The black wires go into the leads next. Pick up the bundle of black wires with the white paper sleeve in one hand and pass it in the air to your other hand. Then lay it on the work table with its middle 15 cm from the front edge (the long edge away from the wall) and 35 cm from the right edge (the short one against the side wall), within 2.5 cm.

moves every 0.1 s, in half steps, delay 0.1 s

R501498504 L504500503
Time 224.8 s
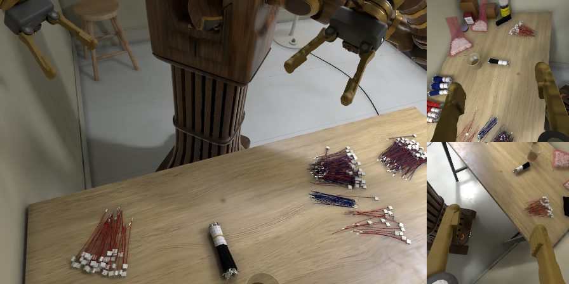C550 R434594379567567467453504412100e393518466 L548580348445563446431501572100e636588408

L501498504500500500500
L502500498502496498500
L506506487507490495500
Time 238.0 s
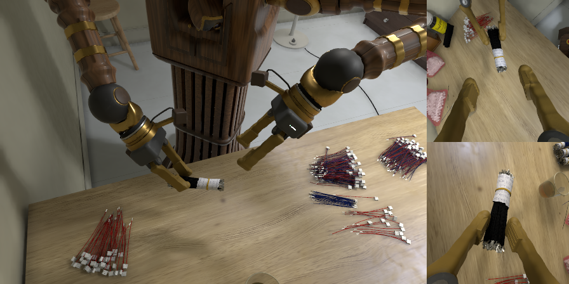C550 R493633332561576476493475403024e435549407 L521612336439578483506526596060e622552382

hold
R498506502500504500500 L505498505
R494514499504510499500
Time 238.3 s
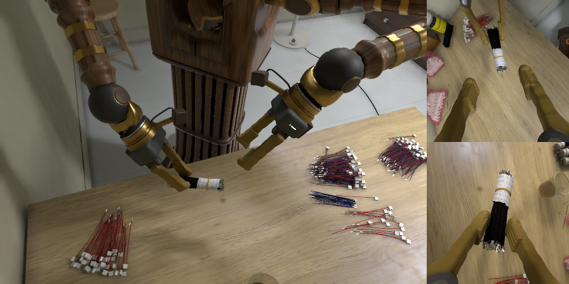C550 R493633332561576476493475404024e435549407 L521612336440578483506526596060e622552382

R490528496509522495500
R491538494513532494500
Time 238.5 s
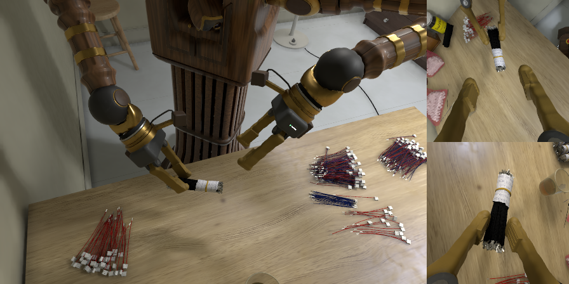C550 R492635331560576475488477403024e436550406 L521612336440578483506526596060e622552382

R491544494515540494500
R492544497515544492500
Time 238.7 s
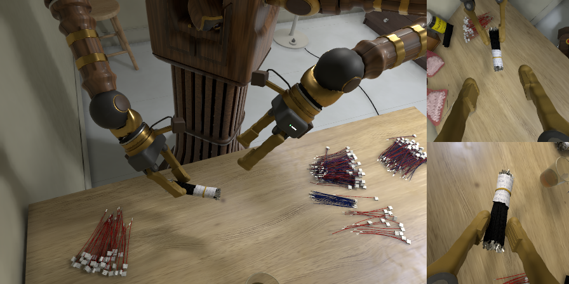C550 R491640330558576471477482404024e436552406 L521612336440578483506526596060e622552382

R494544499515544492500
R494546501517544493500
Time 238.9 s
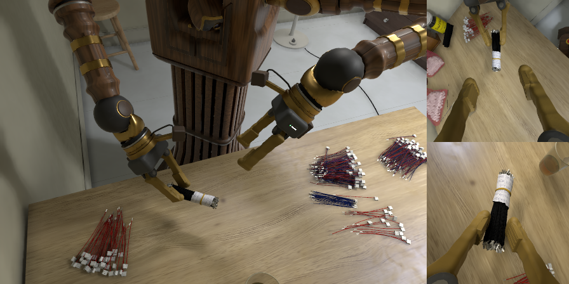C550 R491642330557576468467486407024e437553406 L521612336440578483506526596060e622552382

R496548501517544493500
R496550499517544493500
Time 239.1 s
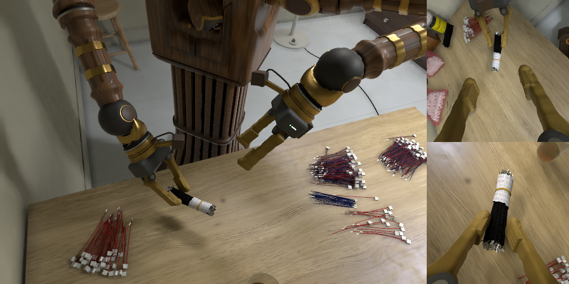C550 R490647329554577465455491411024e437555405 L521612336440578483506526596060e622552382

R498550502513534494500
R497546504509524497500
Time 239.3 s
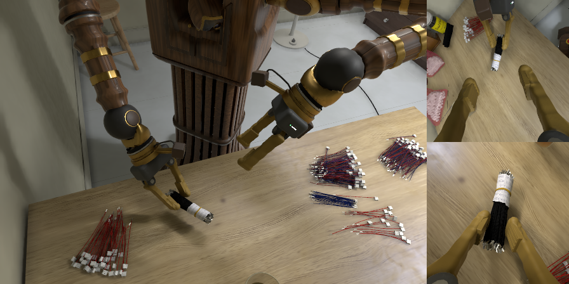C550 R490651329551577463444497417024e439556404 L521612336440578483506526596060e622552382

R499532504
R499520504
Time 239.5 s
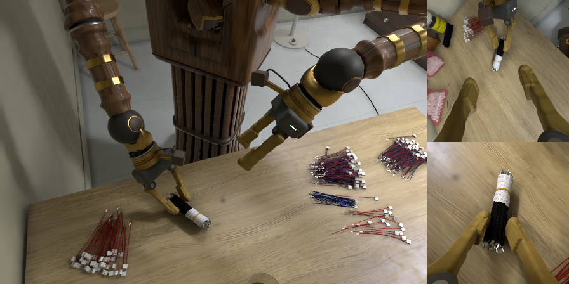C550 R490655329550578461439500421024e440559404 L521612336440578483506526596060e622552382

hold
hold
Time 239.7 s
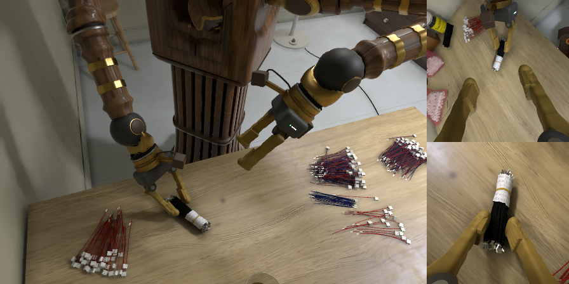C550 R490657329549578461438500421024e441561404 L521612336440578483506526596060e622552382

hold
hold
R499500506500500500536
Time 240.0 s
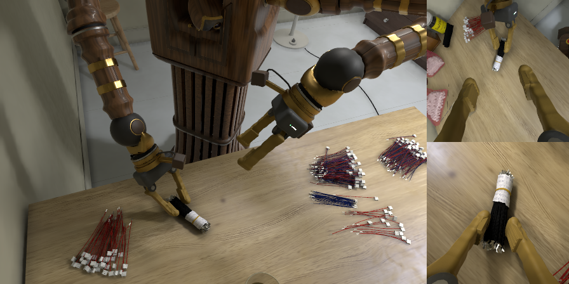C550 R490657329549578461438499421024e441561403 L521612336440578483506526596060e622552382

hold
hold
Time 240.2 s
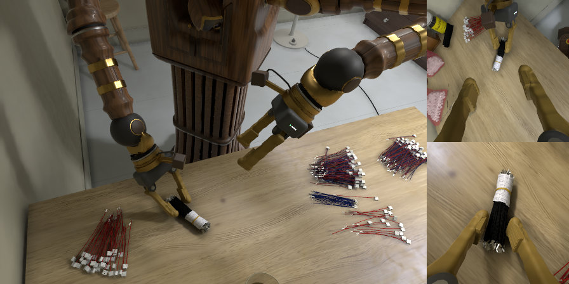C550 R490657329549578461438499421036e441561403 L521612336440578483506526596060e622552382

hold
R499496506
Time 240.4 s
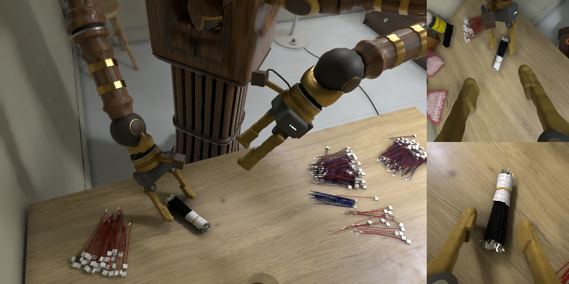C550 R490657329549578461438499421060e441561403 L521612336440578483506526596060e622552382

R494482509
R490462512
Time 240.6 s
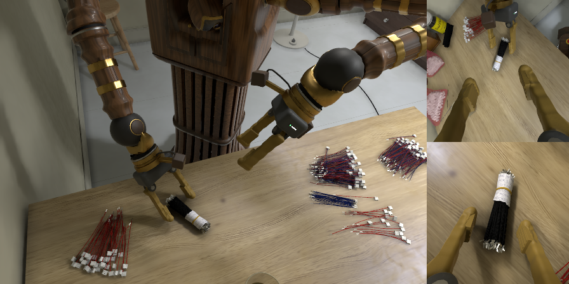C550 R490657329549578461438499421060e441561404 L521612336440578483506526596060e622552382

R478430521
R471406528
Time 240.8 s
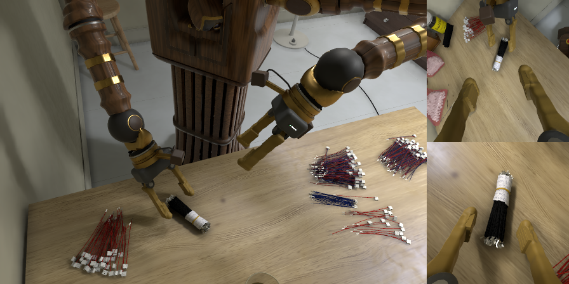C550 R489654330549578461438499421060e440559404 L521612336440578483506526596060e622552382

R466392531
R466396531
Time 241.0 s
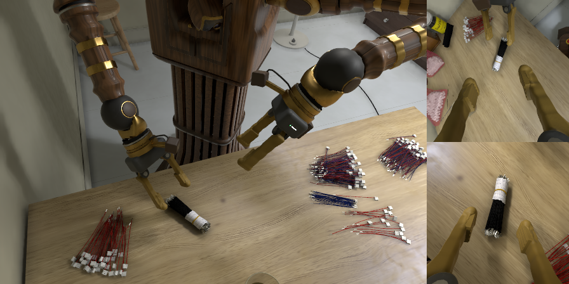C550 R486645332549578460438499422060e437551406 L521612336440578483506526596060e622552382

R473416526
R483442519
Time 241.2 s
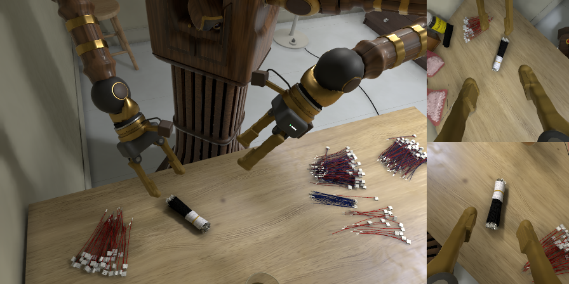C550 R482635335549578460438499422060e434540410 L521612336440578483506526596060e622552382

R492468513
hold
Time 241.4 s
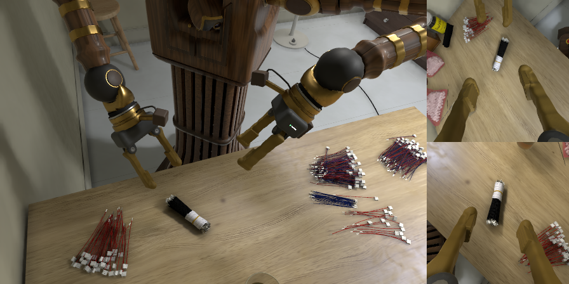C550 R482632336549578461438499422060e433538411 L521612336440578483506526596060e622552382

R499494504
hold
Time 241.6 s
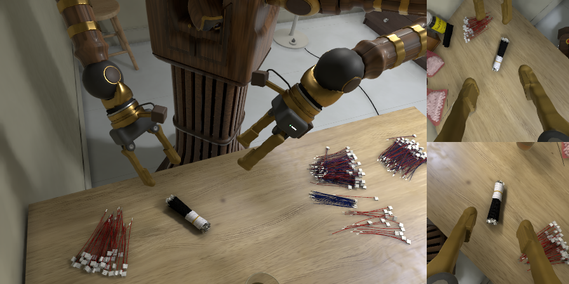C550 R481631336549578461438499421060e433536412 L521612336440578483506526596060e622552382

hold
hold
